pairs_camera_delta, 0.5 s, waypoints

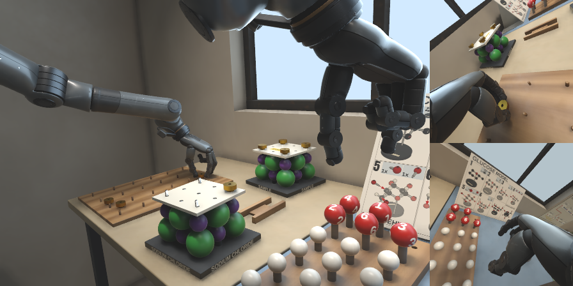R 168 4 340, 8 98 20, 97 -12 20, 40, tips 17 8 124, 27 84 125, 6 44 75, -13 40 67. L -42 99 1020, 8 98 20, -99 6 12, 21, tips 17 -25 124, 25 -62 125, 6 -63 125, -13 -40 67. Base. Camera 329, -8 -98 -20

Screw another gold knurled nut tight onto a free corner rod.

R: position x=+0 y=+0 z=+0 grip=-1 thumb thumb_x=+0 thumb_y=+0 thumb_z=+0 index index_x=+0 index_y=+0 index_z=+0 middle middle_x=+0 middle_y=+0 middle_z=+0 ring ring_x=+0 ring_y=+0 ring_z=+0 | L: position x=+0 y=+0 z=+0 grip=-17 thumb thumb_x=+1 thumb_y=-9 thumb_z=-1 index index_x=+0 index_y=+4 index_z=-2 middle middle_x=+0 middle_y=+2 middle_z=-2 ring ring_x=+0 ring_y=+0 ring_z=-5 | base forward=+0 left=+0 turn_left=+0.0
